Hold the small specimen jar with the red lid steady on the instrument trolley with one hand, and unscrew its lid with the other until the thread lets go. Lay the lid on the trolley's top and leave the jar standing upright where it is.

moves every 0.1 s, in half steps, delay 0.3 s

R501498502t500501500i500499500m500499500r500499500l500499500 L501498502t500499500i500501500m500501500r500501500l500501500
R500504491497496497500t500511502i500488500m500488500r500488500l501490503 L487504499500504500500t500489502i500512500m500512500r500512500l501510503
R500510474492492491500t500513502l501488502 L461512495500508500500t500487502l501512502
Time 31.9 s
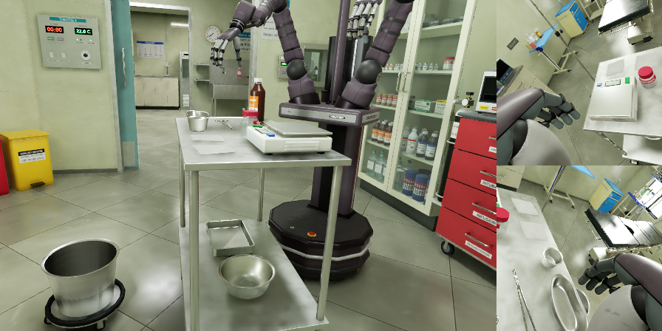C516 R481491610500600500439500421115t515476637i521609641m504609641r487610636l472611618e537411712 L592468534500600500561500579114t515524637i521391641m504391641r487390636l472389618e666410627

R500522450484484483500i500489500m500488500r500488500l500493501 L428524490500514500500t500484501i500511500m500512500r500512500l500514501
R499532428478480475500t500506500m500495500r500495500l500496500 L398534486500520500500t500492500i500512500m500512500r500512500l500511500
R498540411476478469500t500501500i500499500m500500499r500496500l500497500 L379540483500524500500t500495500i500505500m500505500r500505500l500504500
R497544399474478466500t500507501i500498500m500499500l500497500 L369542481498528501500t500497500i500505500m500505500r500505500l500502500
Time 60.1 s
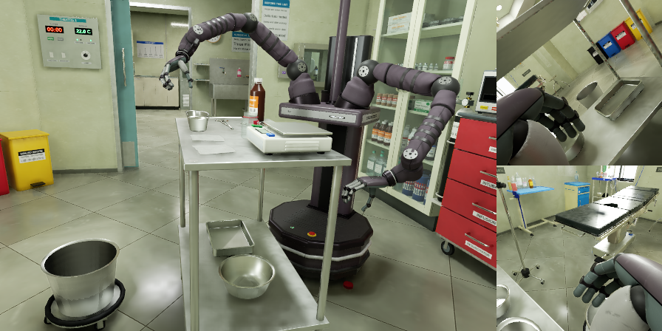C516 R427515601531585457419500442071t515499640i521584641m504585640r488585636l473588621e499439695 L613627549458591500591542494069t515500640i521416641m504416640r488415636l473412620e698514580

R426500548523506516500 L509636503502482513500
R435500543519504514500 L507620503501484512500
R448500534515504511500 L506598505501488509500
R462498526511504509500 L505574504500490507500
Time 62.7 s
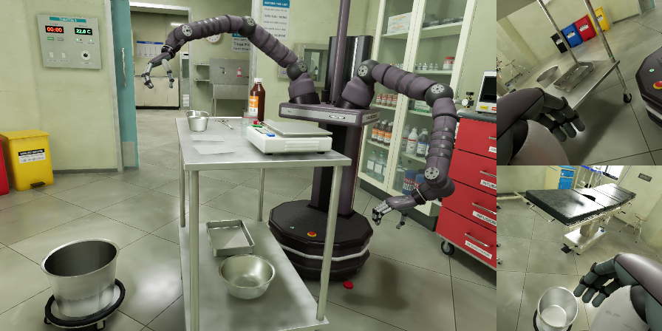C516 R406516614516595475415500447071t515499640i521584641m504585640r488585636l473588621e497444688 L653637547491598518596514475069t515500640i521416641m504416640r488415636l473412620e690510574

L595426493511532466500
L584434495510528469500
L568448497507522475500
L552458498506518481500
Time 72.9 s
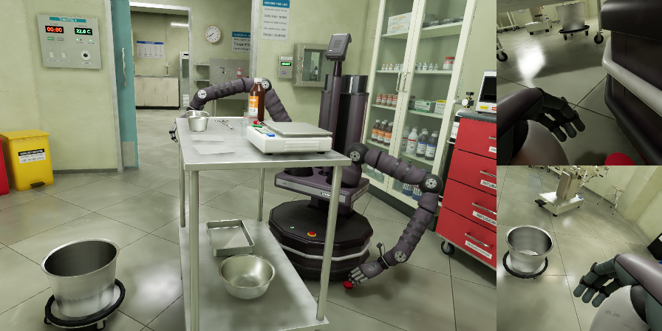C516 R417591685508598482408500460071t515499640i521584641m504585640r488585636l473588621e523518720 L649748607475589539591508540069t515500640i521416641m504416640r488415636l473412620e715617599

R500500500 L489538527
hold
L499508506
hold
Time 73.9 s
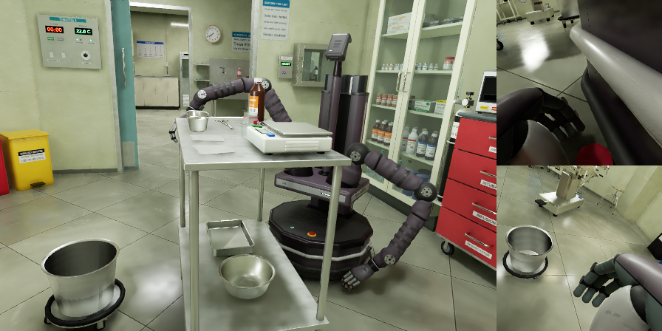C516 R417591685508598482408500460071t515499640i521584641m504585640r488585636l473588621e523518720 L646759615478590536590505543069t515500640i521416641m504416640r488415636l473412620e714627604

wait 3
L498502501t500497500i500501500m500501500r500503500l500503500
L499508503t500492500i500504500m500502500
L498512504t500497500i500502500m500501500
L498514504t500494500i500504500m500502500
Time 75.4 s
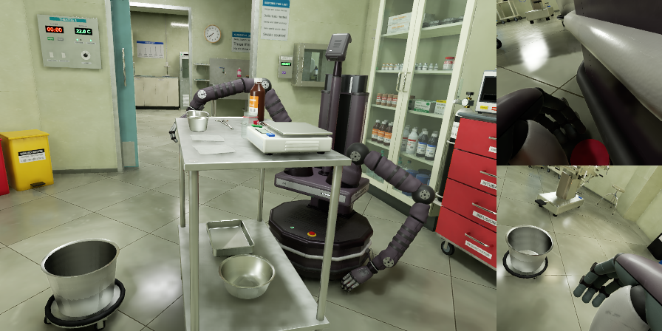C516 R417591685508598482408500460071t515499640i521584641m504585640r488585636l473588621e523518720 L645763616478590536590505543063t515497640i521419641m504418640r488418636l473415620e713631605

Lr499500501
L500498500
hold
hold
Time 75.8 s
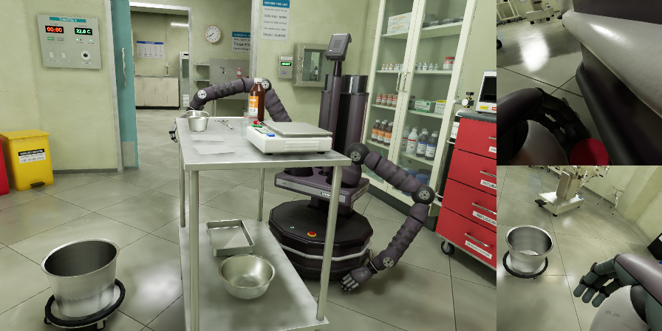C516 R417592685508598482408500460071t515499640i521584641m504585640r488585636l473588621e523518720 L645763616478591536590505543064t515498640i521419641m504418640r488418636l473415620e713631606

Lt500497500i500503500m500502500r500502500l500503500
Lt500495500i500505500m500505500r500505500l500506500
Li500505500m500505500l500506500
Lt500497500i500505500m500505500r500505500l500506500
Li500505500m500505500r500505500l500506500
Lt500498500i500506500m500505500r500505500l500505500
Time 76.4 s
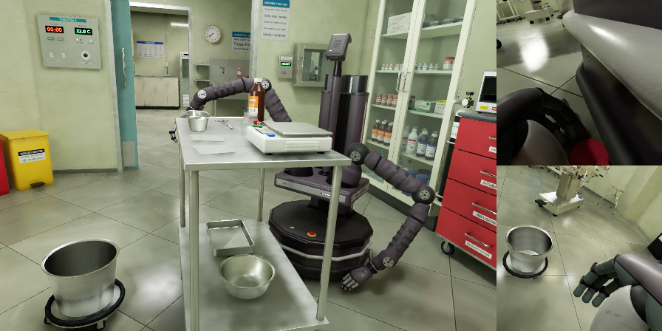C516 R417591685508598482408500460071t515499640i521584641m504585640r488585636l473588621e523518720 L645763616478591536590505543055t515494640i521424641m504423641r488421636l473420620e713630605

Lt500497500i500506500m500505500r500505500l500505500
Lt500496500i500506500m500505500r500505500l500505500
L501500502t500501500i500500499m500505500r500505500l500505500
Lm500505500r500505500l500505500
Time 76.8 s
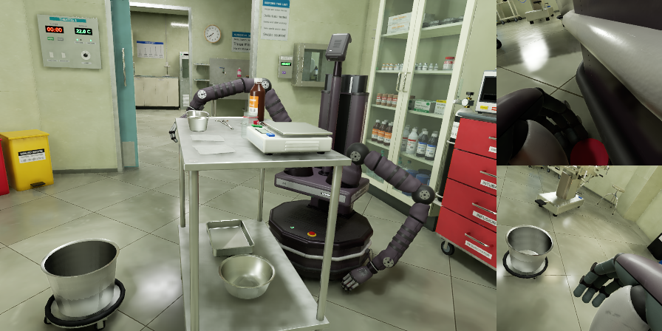C516 R417591685508598482408500460071t515499640i521584641m504585640r488585636l473588621e523518720 L645763616478591536590505543047t515492640i521430641m504429640r488426636l473427620e713630605

Lt500494499i500504499m500500499r500508500
Lt500487499i500508499m500500499
Lt501482498i499510499m500503499r500504500
Lt501483498i499510498m500506498
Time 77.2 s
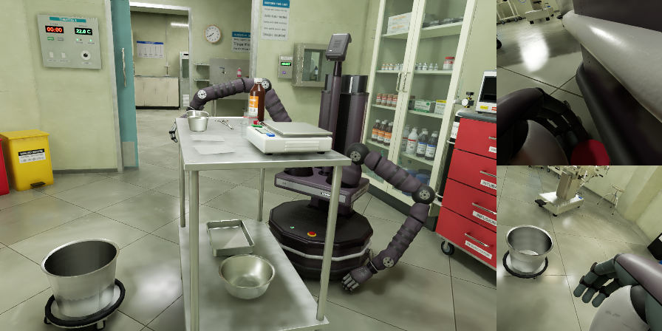C516 R417591685508598482408500460071t515499640i521584641m504585640r488585636l473588621e523518720 L645763616478591536590505543045t515492640i521431640m504432641r488432636l473434620e713630606

Li499511497m500507498r500503500l500502500
hold
hold
L504500488
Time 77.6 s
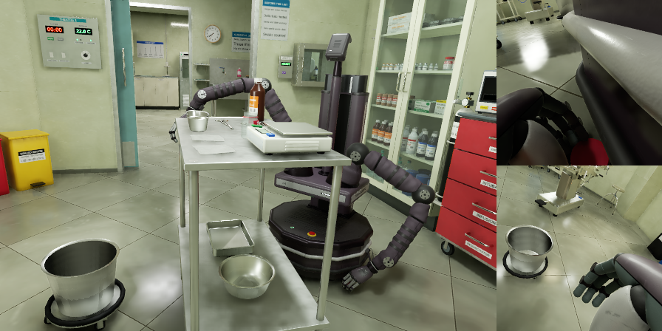C516 R417591685508598482408500460071t515499640i521584641m504585640r488585636l473588621e523518720 L645763616478590536590505543042t515489640i521432641m504431641r488436636l473435620e713630606

L506498474
L511498453
L514498437
L519500421t500489499i499508499m501505499
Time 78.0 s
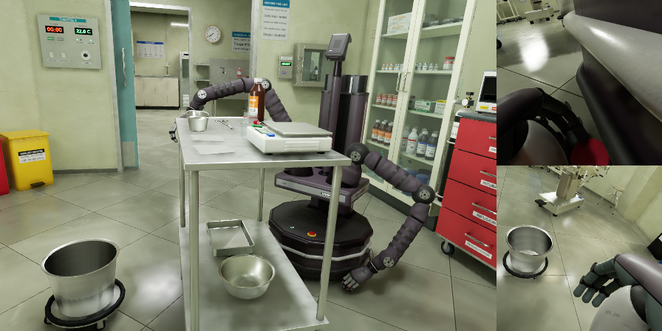C516 R417591685508598482408500460071t515499640i521584641m504585640r488585636l473588621e523518720 L646763615478590536590505543042t515489640i521432641m504432641r488438636l473436620e713630605

L522500412t500488498m501506498
L524502405t500486498i499508498
L523502404t500484498m500507497
L521502415i499509497
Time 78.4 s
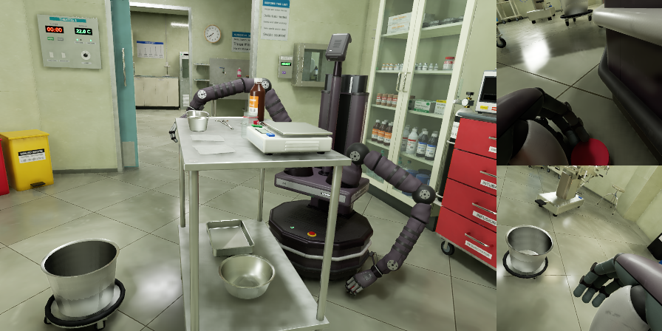C516 R417591685508598482408500460071t515499640i521584641m504585640r488585636l473588621e523518720 L648762604478590537590505543041t515489640i522434641m504431641r488438636l473436620e711628600

L517502433
L511502456
hold
hold
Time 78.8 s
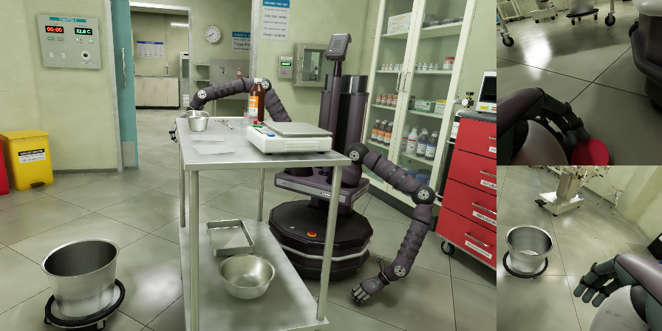C516 R417591685508598482408500460071t515499640i521584641m504585640r488585636l473588621e523518720 L651762591477590537590505543040t515488639i522434641m504432641r488438636l473436620e707628595

hold
hold
hold
L500500500500500500500
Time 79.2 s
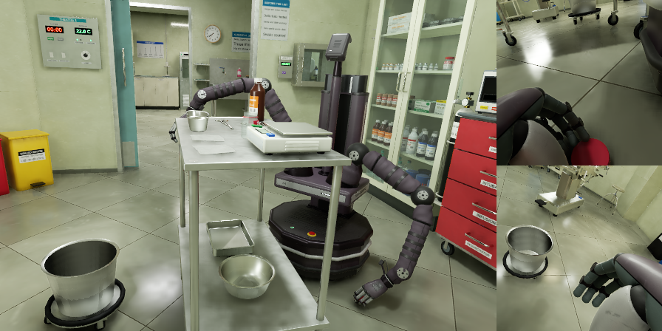C516 R417591685508598482408500460071t515499640i521584641m504585640r488585636l473588621e523518720 L652762588478590537590505543040t515488639i522434641m504432641r488438636l473436620e706628594

hold
hold
hold
L500500500
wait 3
Lt500489499i499506498m501505498
Lt500497500i500502500m500501500
Lt500501500i500499500m500499500r500499500l500499500
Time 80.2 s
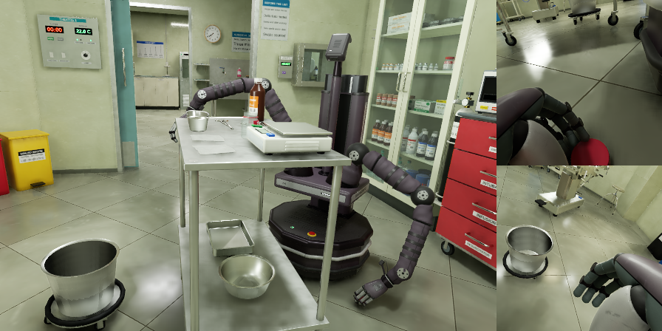C516 R417591685508598482408500460071t515499640i521584641m504585640r488585636l473588621e523518720 L652762588477590537590505543040t515488639i522434641m504432641r488438636l473436620e706628594

Lt500503500i500496500m500497500r500496500l500496500
Lt500505500i500493500m500494500r500493500l500493500
Lt500511500i499483500m500489499r500482500l500481500
Lt500506500i499484500
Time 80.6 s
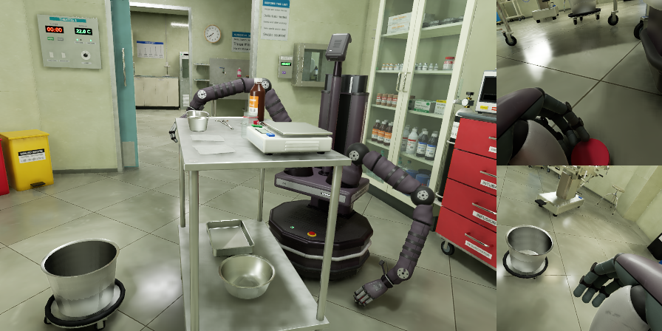C516 R417591685508598482408500460071t515499640i521584641m504585640r488585636l473588621e523518720 L652762588478590537590505543043t515490640i522433641m504430641r488438636l473435620e706628594

Li499491500r500489500
L500498500i500501500
Lt500499500
L500498500497500499500
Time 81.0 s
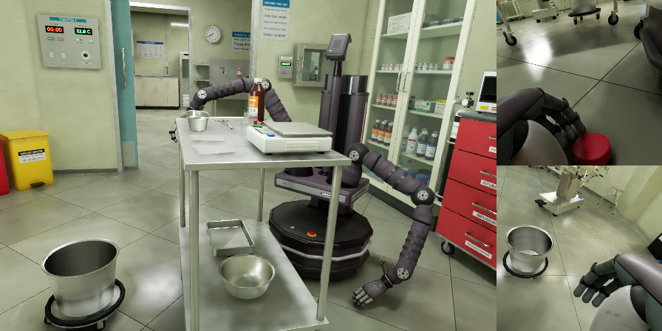C516 R417591685508598482408500460071t515499640i521584641m504585640r488585636l473588621e523518720 L652763588478590537590505543066t515499640i521416641m504419640r488420636l473417620e706628594

L498500504488500494500
L496502508478502486500
L494502512470502482500
L494500512466504479500
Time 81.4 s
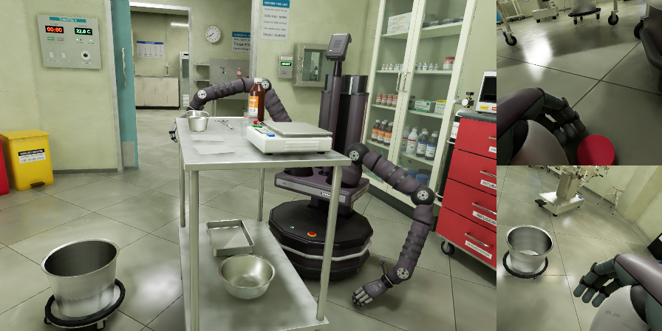C516 R417591685508598482408500460071t515499640i521584641m504585640r488585636l473588621e523518720 L652762588478591536590505543064t515498640i521418641m504418640r488418636l473416620e706628594

L495500513466504479500
L495500513465504478500
L493502515464504479500
L494500512468504481500
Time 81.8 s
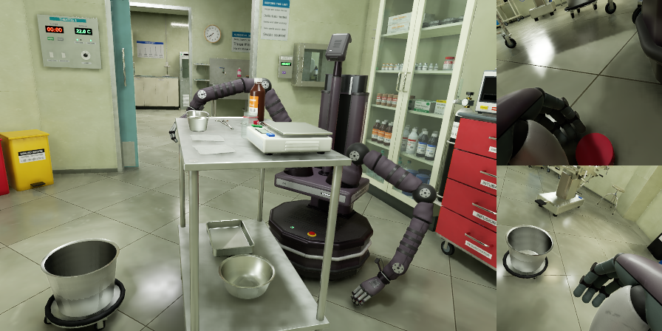C516 R417591685508598482408500460071t515499640i521584641m504585640r488585636l473588621e523518720 L652763589487597522591503541064t515498640i521418641m504418640r488418636l473416620e711625598

L494500509476504487500
hold
hold
hold
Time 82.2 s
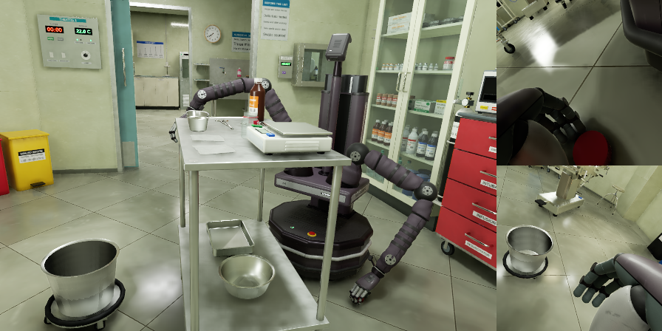C516 R417591685508598482408500460071t515499640i521584641m504585640r488585636l473588621e523518720 L651764590498600505592500539064t515498640i521418641m504418640r488418636l473416620e715626605

hold
hold
L496500505
L492500510t500495500i500505500m500505500r500505500l500506500
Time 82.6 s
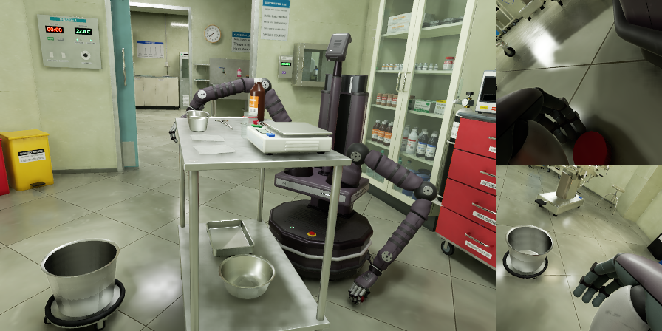C516 R417591685508598482408500460071t515499640i521584641m504585640r488585636l473588621e523518720 L651764590500600501593499538064t515498640i521418641m504418640r488418636l473416620e716627606

L489500512
L491498511i500505500m500505500r500505499l500506500
L493498507t500498500i500505500m500505500r500506499l500505500
L496498505i500505500m500505500r500505500l500505500
Lt500498500i500505500m500505500r500505500l500505500
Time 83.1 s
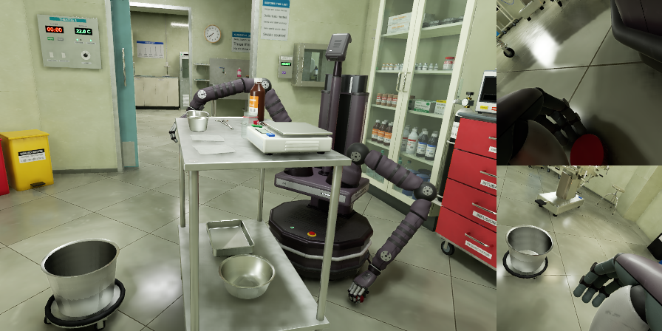C516 R417591685508598482408500460071t515499640i521584641m504585640r488585636l473588621e523518720 L650764592500600501593500538054t515493640i521423641m504423640r488423636l473422620e716627607

Lt500497500i500505500m500505500r500505500l500505500
Lt500496500i500505500m500505500r500505500l500505500
Lt500499500i500501500m501500500r500505500
L500500500t500492499i500503499m500501499
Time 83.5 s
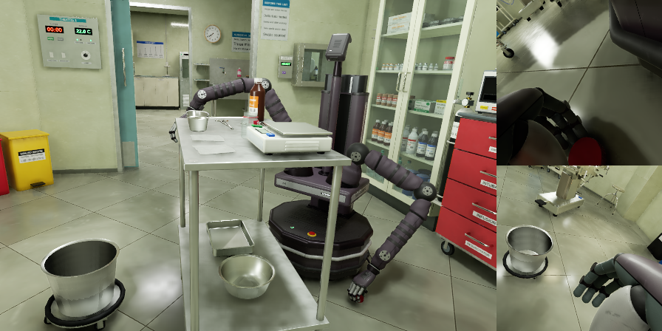C516 R417591685508598482408500460071t515499640i521584641m504585640r488585636l473588621e523518720 L649764592500600501593499538047t515491640i521430641m504429640r488430636l473428620e716627607

Lt500484498i500506498m500503499
L500498500t501481497i499510497m500505498
L501484494t501483498m500506498
L502468489t501482498i499512497m500508498r500502500l500503500
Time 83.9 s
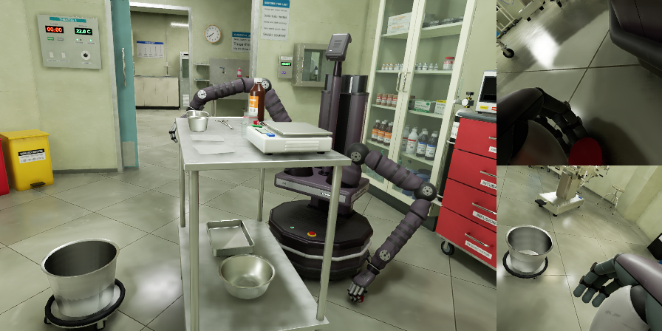C516 R417591685508598482408500460071t515499640i521584641m504585640r488585636l473588621e523518720 L649764592500600501593499538044t515489639i521430641m504429640r488435636l473432620e716627607

L504442481
L502420474
L492396467
L480380460500502500500
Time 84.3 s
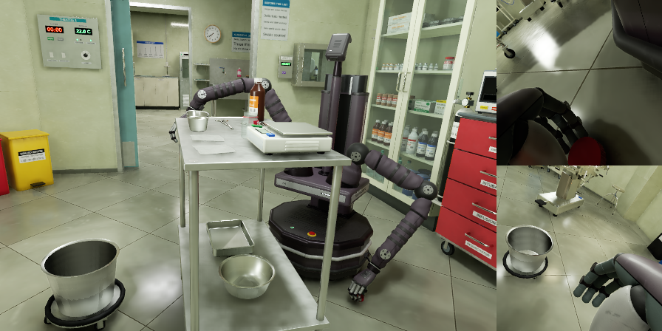C516 R417591685508598482408500460071t515499640i521584641m504585640r488585636l473588621e523518720 L650760591500600501593499538043t515489639i521431641m503430640r488436636l473434620e717624606

L468370457
L459366458
L453366460500502500500
L447366459
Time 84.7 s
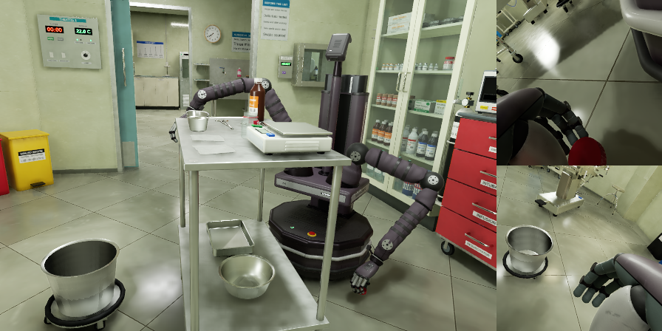C516 R417591685508598482408500460071t515499640i521584641m504585640r488585636l473588621e523518720 L647743585500600501593500537043t515489640i521431641m503430640r488437636l473434620e717608599

L447366459500502500500e457374455
L446366460500502500500e448374460
L447366459500504500500e441370468
L444368458
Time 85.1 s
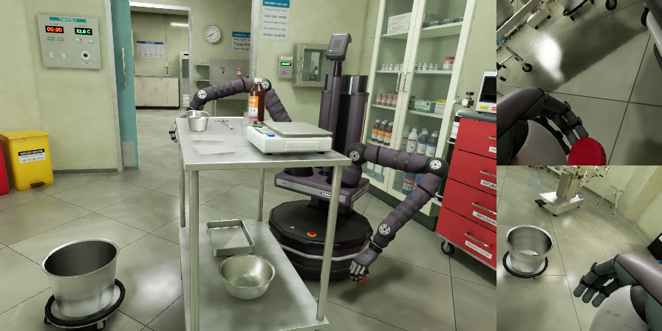C516 R417591685508598482408500460071t515499640i521584641m504585640r488585636l473588621e523518720 L640722579500600500593499537043t515489640i521431641m503430640r488437636l473434620e712589590

L446368457
L444366458
L447366459500502500500
L446366460
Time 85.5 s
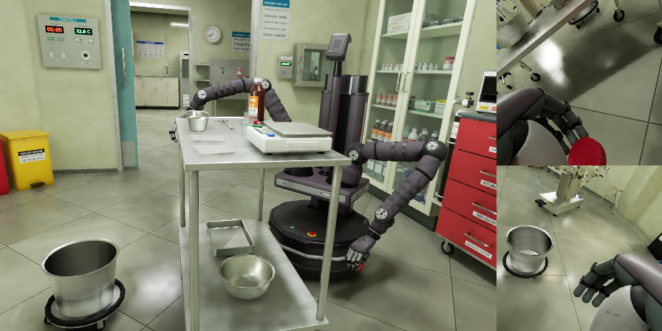C516 R417592685508598482408500460071t515499640i521584641m504585640r488585636l473588621e523518720 L631701572501600500594499535043t515489640i521431641m503430640r488437636l473434620e702568586

L447366459
L447366459501502502500
L447366459
L446366457501502502500
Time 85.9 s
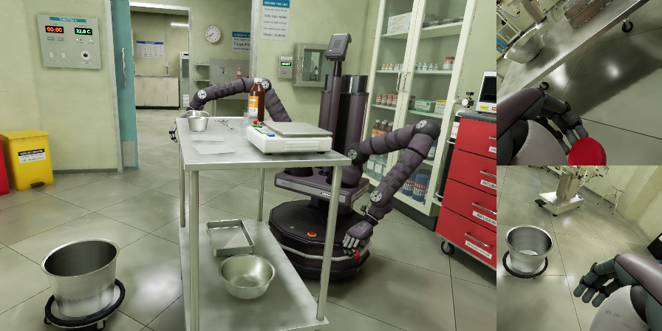C516 R417592685508598482408500460071t515499640i521584641m504585640r488585636l473588621e523518720 L623681565501600500594499534043t515489640i521431641m503430640r488437636l473434620e689546588

L446366457500502500500
L446364457
L446364457500502500500
L447366459500502500500
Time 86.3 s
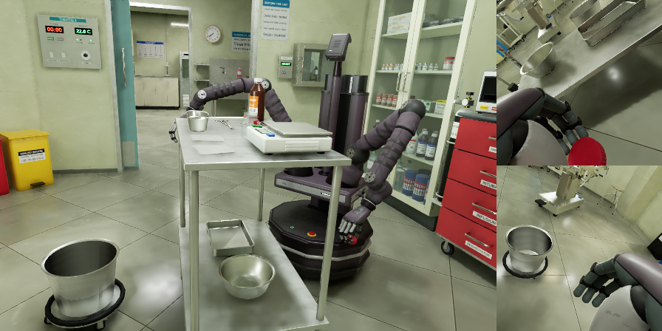C516 R417592685508598482408500460071t515499640i521584641m504585640r488585636l473588621e523518720 L615660559500600501594499533043t515489640i521431641m503430640r488437636l473434620e674528597

L452378463500502500500
L458392468
L467414474
L475434478
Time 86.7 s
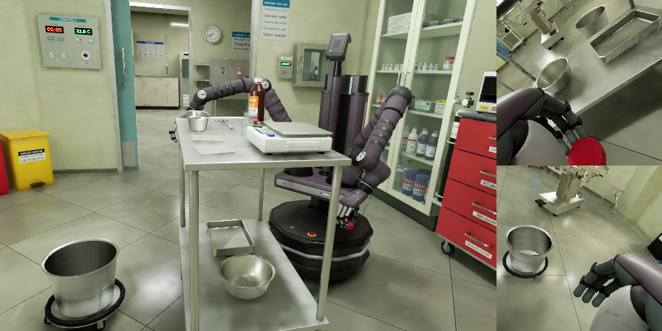C516 R417592685508598482408500460071t515499640i521584641m504585640r488585636l473588621e523518720 L606640552500600501595499532043t515489640i521431641m503430640r488437636l473434620e665517608

L486458487
L493478493
hold
hold
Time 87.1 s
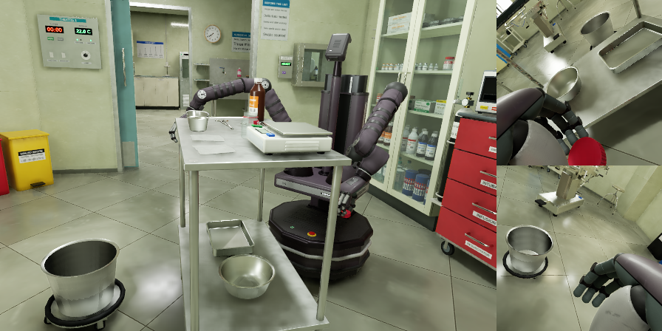C516 R416592685508598482408500460071t515499640i521584641m504585640r488585636l473588621e523518720 L602628548501600501595499532043t515489640i521431641m503430640r488437636l473434620e664515613

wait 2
R501496502 L503498501
R501492502e500494500 L503492501e499494498
R501484502e500486500 L503486501e499486498
R503476501e500476500 L500476500e499476498
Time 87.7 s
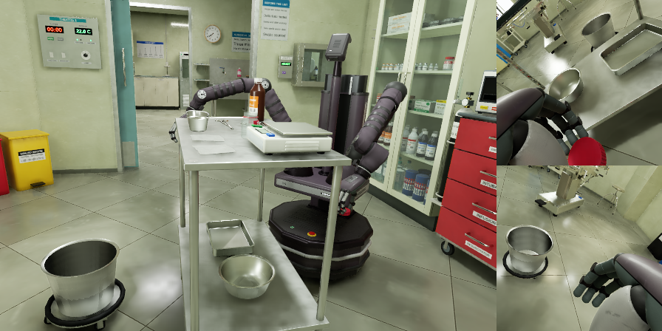C516 R416592685508598482408500460071t515499640i521584641m504585640r488585636l473588621e523518720 L601627548500600501595499532043t515489640i521431641m503430640r488437636l473434620e664515613

R502466499e500468500 L500468500e499468498
R502458499e500460500 L500458500e499460498
R500448500e500452500 L501450502e500452500
R501440502e500446500 L501442502e499446503
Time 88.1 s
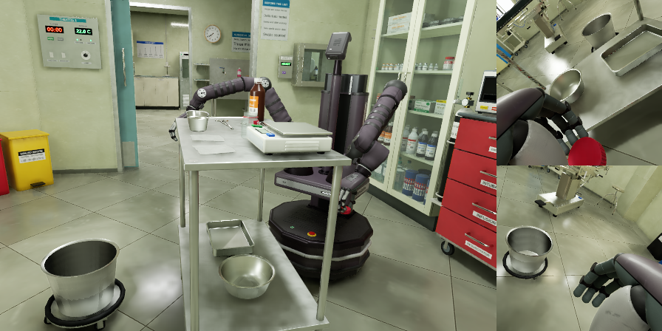C516 R417589685508598482408500460071t515499640i521584641m504585640r488585636l473588621e523515720 L601624548500600501595499532043t515489640i521431641m503430640r488437636l473434620e664512613

R501434502e502442499 L501434502e501442504
R501432502e502442499 L500432500e501440504
R503432501e502442499 L502432499e501440504
R503436501e500442500 L503438501e498442501
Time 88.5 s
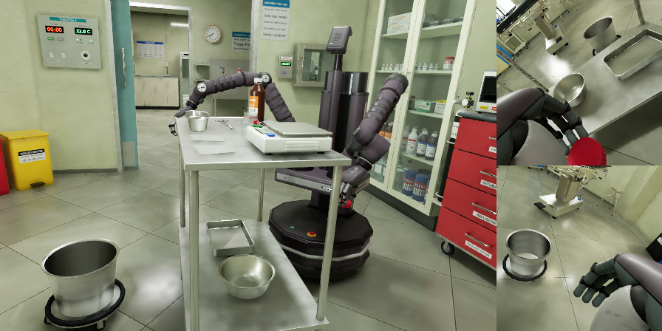C516 R416580685508598482408500460071t515499640i521584641m504585640r488585636l473588621e523507720 L601616548500600501595499532043t515489640i521431641m503430640r488437636l473434620e664504613

R503440501e500442500 L501440502e500442500
R500438500e500442500 L501440502e500442500
R500442500e498442501 L501442502e501442497
R500440500e498442501 L501442502e499442498
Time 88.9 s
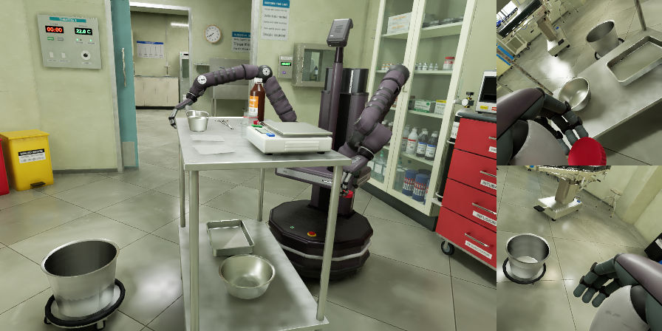C516 R417570685508598482408500460071t515499640i521584641m504585640r488585636l473588621e524498720 L601606548500600501595499532043t515489640i521431641m503430640r488437636l473434620e664494614

R501440502e500442500 L501440502e499442498
R501440502e500442500 L500442500e499442498
R503438501e502442499 L502438499e500442500
R503440501e500442500 L502440499e500442500
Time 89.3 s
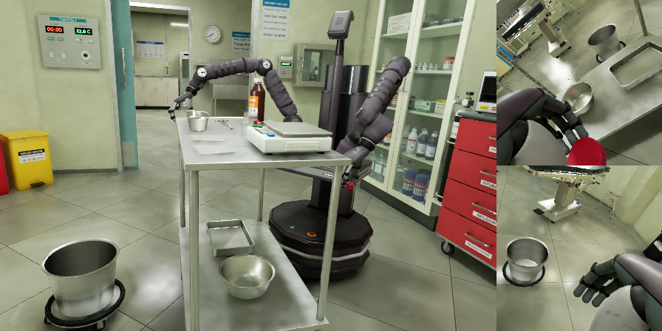C516 R416561685508598482408500460071t515499640i521584641m504585640r488585636l473588621e524489720 L601597548500600501595499532043t515489640i521431641m503430640r488437636l473434620e664485614

R503440501e500442500 L503442501e500442500
R501438502e500442500 L503440501e500442500
R501440502e500442500 L501440502e500442500
R501440502e500442500 L501442502e500442500
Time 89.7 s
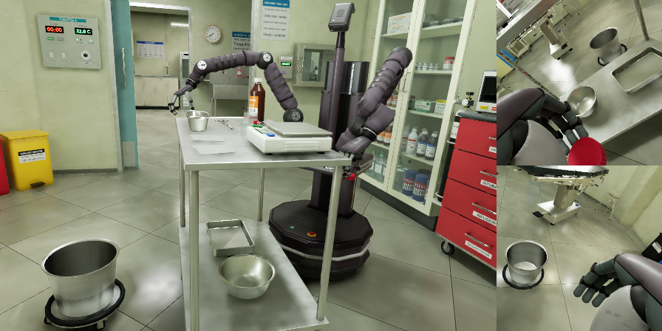C516 R417552685508598482408500460071t515499640i521584641m504585640r488585636l473588621e524480720 L601588548500600501595499532043t515489640i521431641m503430640r488437636l473434620e664476614

R503442501e500442500 L501442502e501444497
R503440501e500442500 L503440501e500442500
R503440501e500442500 L503440501e500442500
R501440502e500442500 L501442502e499442498
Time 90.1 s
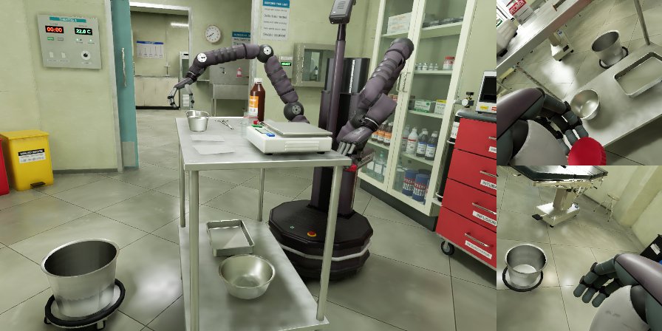C516 R416543685508598482408500460071t515499640i521584641m504585640r488585636l473588621e524471720 L601579548500600501595499532043t515489640i521431641m503430640r488437636l473434620e664467614

R501438502e499442498 L500440500e499442498
R501440502e499442498 L501442502e501442497
R503438501e500442500 L503440501e500442500
R503442501e500442500 L503442501e500442500
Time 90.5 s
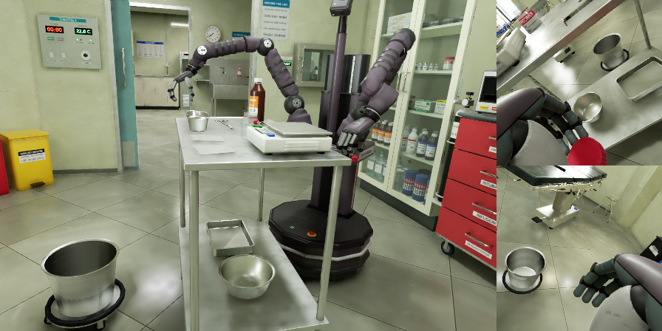C516 R416534685508598482408500460071t515499640i521584641m504585640r488585636l473588621e524462720 L601569548500600501595499532043t515489640i521431641m503430640r488437636l473434620e664458614

R503440501e500442500 L501440502e500442500
R501440502e500442500 L500440500e500442500
R501442502e500442500 L503442501e501444497
R503440501e500442500 L503442501e499442498
